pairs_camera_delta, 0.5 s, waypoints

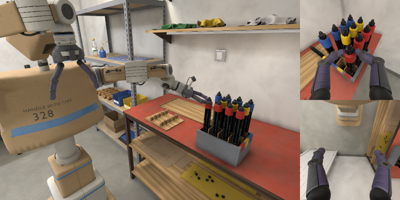R -253 -35 568, 4 92 39, 73 -29 62, 126, tips 0 -74 146, 0 74 147. L 306 5 877, 90 44 -3, -21 39 -90, 25, tips 0 21 146, 0 -21 146. Base. Camera 1447, -4 -92 -39

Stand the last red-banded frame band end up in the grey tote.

R: position x=+0 y=+0 z=+0 rotation rx=+0.0 ry=+0.0 rz=-0.1 | L: position x=+0 y=+2 z=+1 rotation rx=+0.1 ry=-0.1 rz=+0.0 grip=-7 thumb thumb_x=+0 thumb_y=+1 thumb_z=+0 index index_x=+0 index_y=-1 index_z=+0 | base forward=+0 left=+0 turn_left=+0.0
